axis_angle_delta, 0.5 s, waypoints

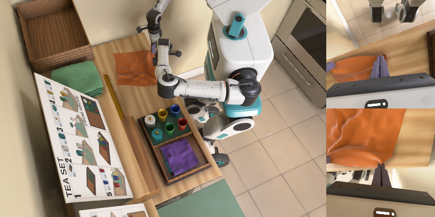R 393 -298 36, 2 1 -100, 14 -99 0, 2. L 368 -102 37, 5 0 -100, -14 99 -1, 2. Base. Camera 437 776 1230, -6 -49 -87, -100 7 3

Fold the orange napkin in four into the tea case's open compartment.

right position: 1.5 1.7 6.2; rotation: 0.05 -0.54 0.84 3.3; gripper: 0.0
left position: 0.3 1.5 6.0; rotation: 0.11 0.14 0.98 2.6; gripper: 0.1
base: 0.0 0.0 0.0
